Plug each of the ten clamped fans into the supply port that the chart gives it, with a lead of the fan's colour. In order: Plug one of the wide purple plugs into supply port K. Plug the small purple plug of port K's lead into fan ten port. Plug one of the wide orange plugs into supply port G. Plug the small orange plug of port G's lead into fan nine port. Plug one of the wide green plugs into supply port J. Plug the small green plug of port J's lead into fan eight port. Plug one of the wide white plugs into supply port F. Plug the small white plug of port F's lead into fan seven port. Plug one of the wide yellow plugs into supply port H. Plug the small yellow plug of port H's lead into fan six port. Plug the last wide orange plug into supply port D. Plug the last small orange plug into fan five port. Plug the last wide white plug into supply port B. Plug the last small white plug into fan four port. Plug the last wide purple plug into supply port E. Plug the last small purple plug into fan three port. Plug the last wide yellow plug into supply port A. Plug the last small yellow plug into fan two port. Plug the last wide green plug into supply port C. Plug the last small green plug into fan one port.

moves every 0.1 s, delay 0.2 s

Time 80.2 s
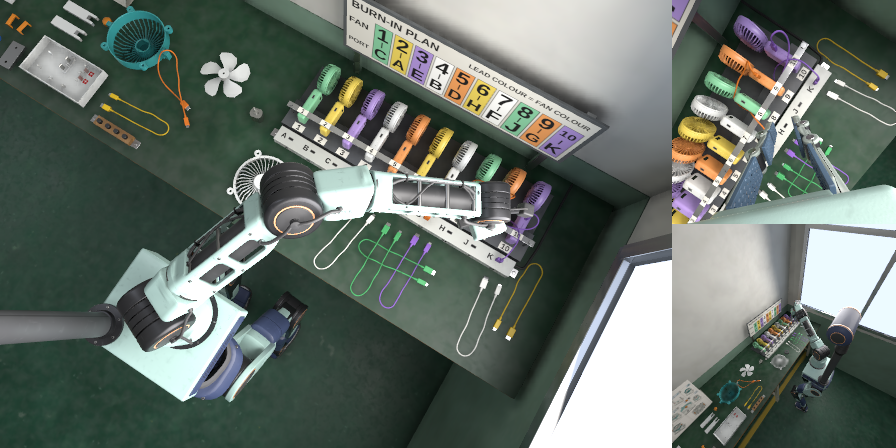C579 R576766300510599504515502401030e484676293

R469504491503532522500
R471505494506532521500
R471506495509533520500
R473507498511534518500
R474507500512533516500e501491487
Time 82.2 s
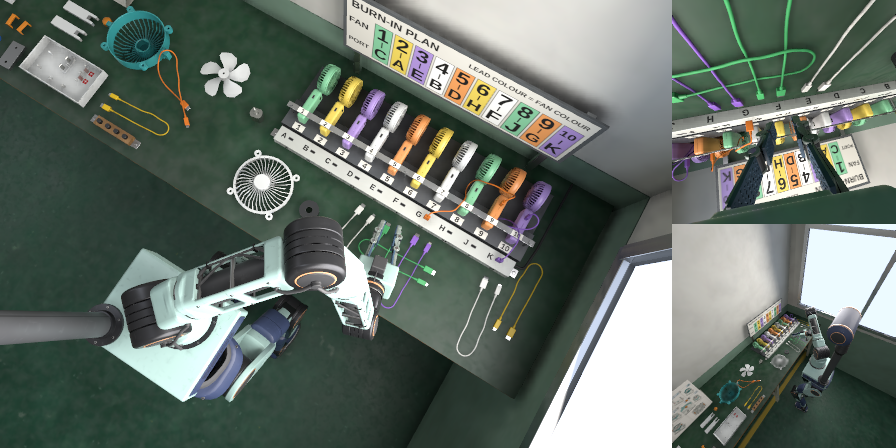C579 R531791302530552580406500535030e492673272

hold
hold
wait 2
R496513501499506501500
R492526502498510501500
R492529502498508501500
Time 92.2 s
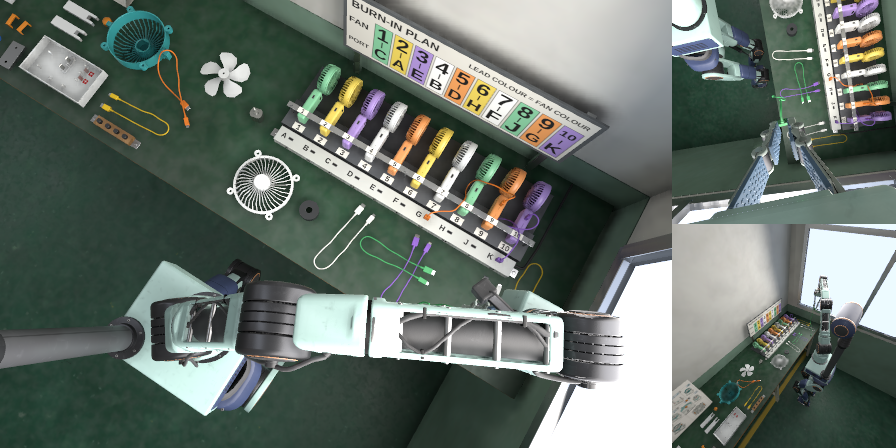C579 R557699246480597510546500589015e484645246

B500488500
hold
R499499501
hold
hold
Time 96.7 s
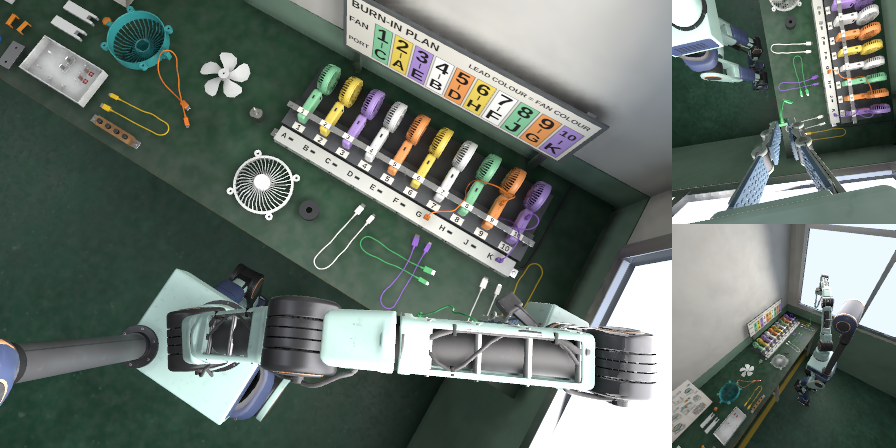C579 R562699243480597510546500589015e489645243

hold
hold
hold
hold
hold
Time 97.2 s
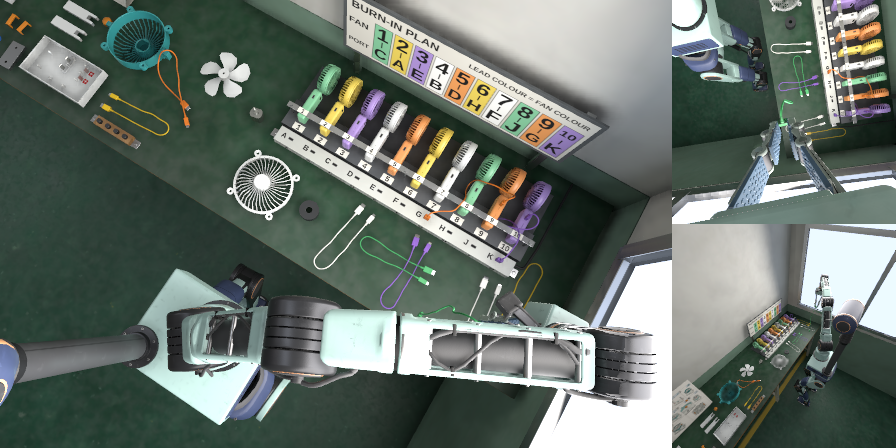C579 R562699243480597510546500589015e489645243

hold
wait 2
R509511499
R517524498500501500500
R514538498500502501500
R507546500501503501500
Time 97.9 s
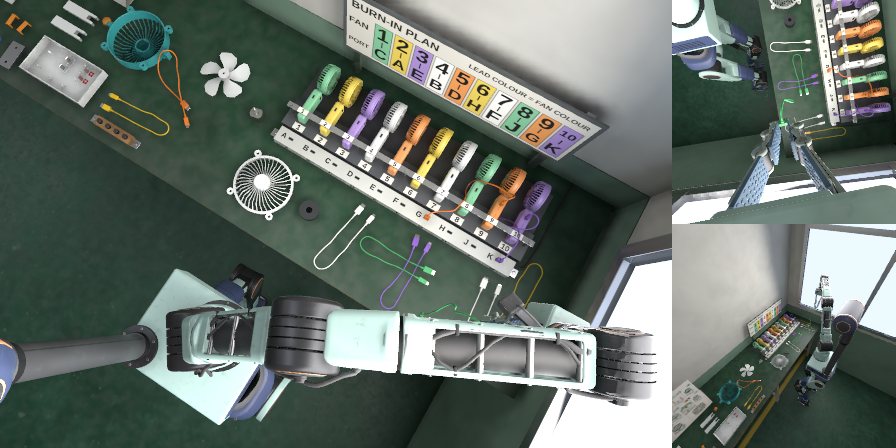C579 R565704243480597510546500589015e493648243

R509549506502508500500
R519546513503513500500
R529543519504518501500
R535539523505522501500
R535539526506525501500
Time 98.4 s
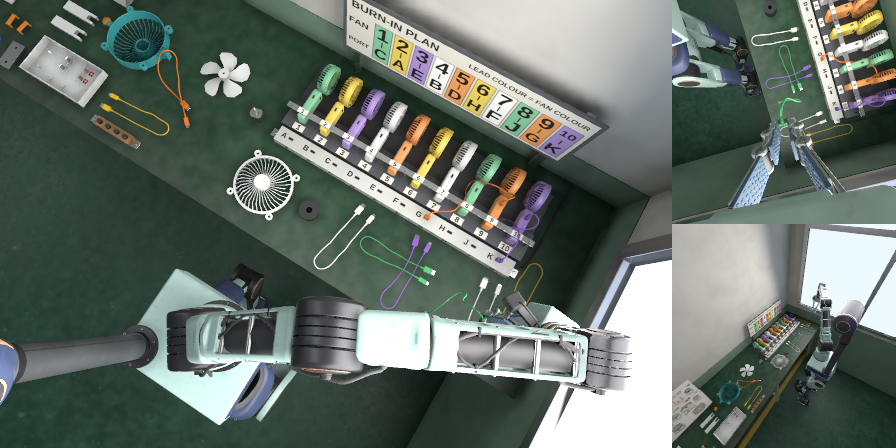C579 R574728247480596518562498579015e500655243

R532539528506526500500
R525539529506527499500
R517537530505528499500
R508535530504529500500
R503535530504529500500e491490517
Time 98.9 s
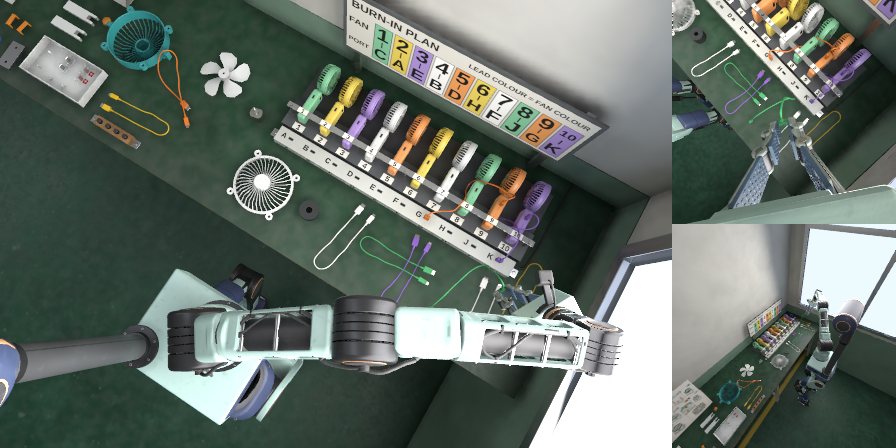C579 R589750262491593534591494540015e509666245

R498533529504528500500
R495532528504528500500
R494531527504527499500
R494532528503527499500
R495532528503526500500
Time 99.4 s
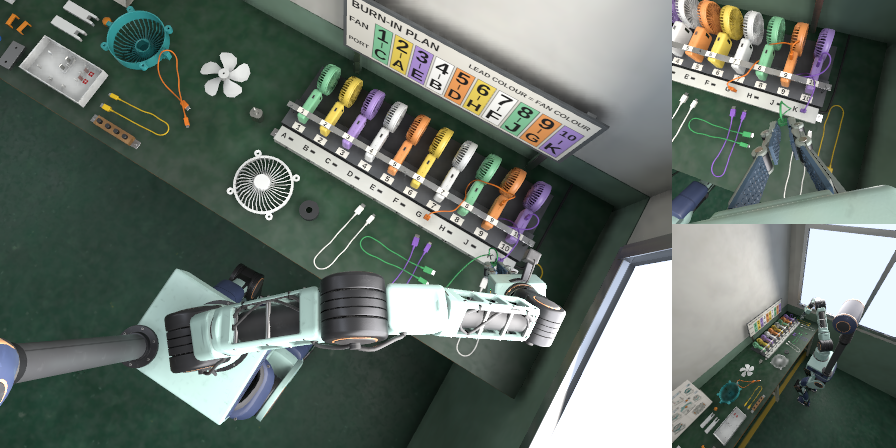C579 R588769278511591541599494488015e504660253

R495532527503525499500
R495531520503521499500
R496528513502514499500
R499524507501508500500
R500519503
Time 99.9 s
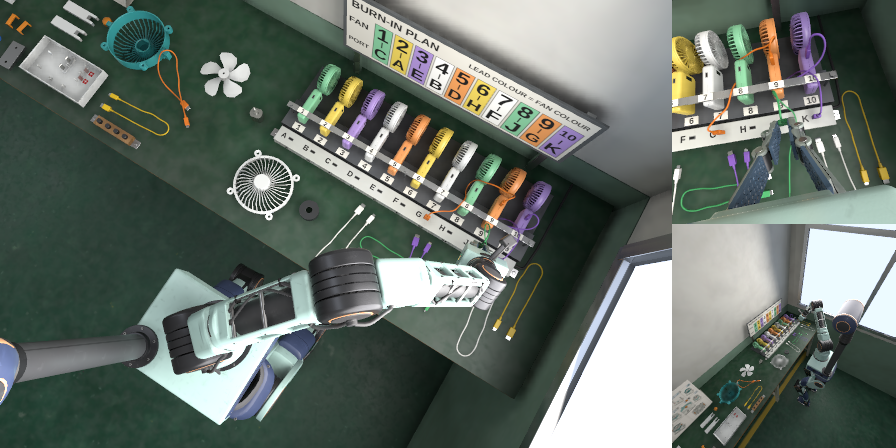C579 R585785289528588537586494449015e503661259

R500510501e504506502
R500506500
hold
R500501500
hold
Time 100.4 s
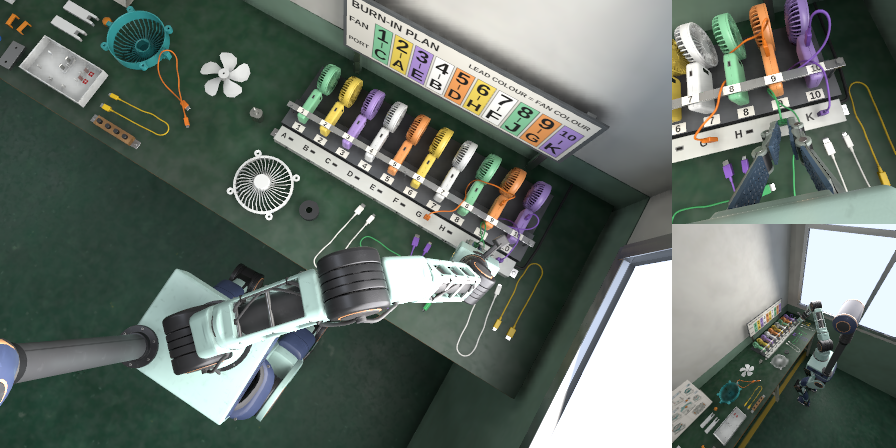C579 R585792290529589537584495447015e506664260

hold
hold
hold
hold
hold
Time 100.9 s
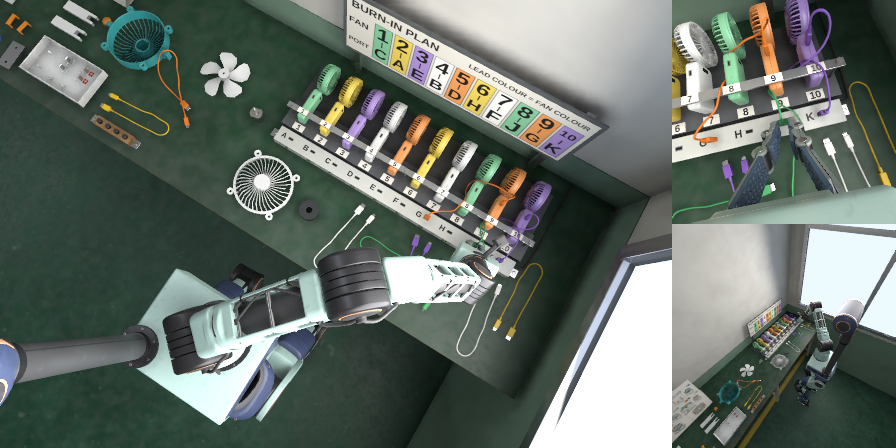C579 R585792290529589537584495447015e506664260

hold
hold
hold
hold
hold
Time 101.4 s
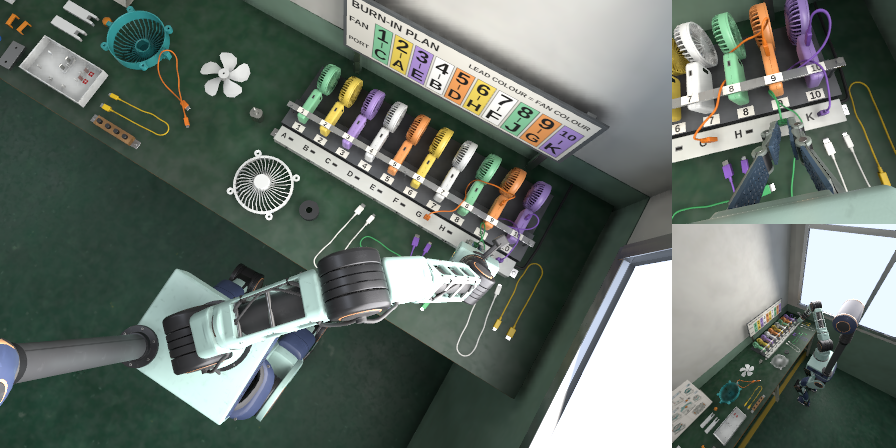C579 R585792290529589537585495447015e506664260

hold
hold
hold
R500503498505501496500
R500506496508502493500
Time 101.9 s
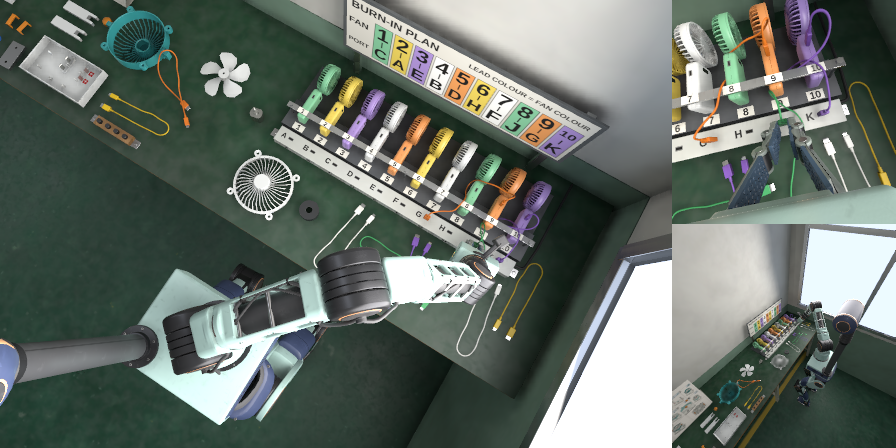C579 R585792290529589537585495447015e506664260

R501506496506501495500
R502504501
R501504503
R500504500
R499507499
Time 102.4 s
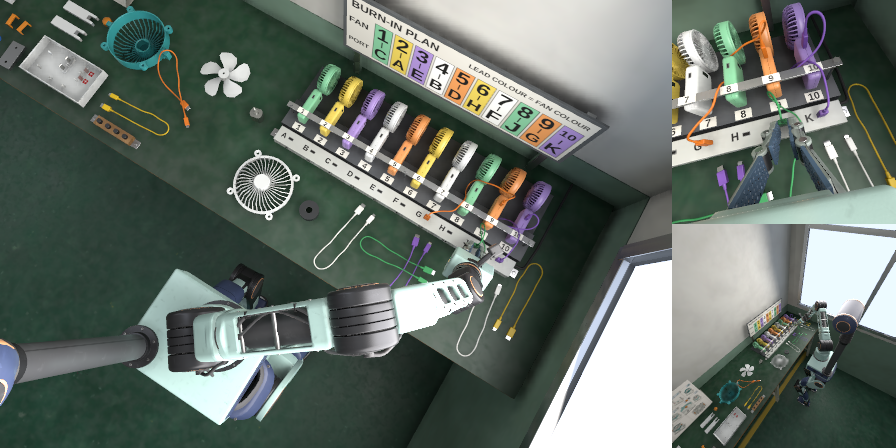C579 R585794290535583543583494445015e509666249

R499510499
R500514499
R500514499
R500513499
hold
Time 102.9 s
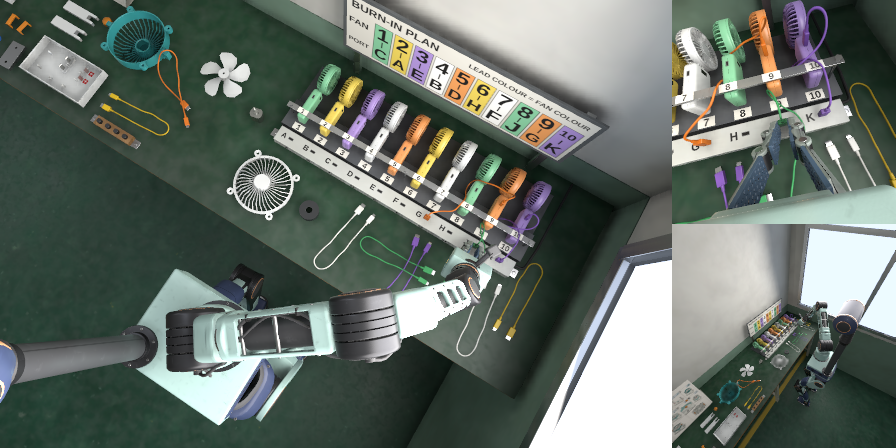C579 R585796290535583544584493445015e510667246

R500504499
R500499499
R500498499
hold
hold
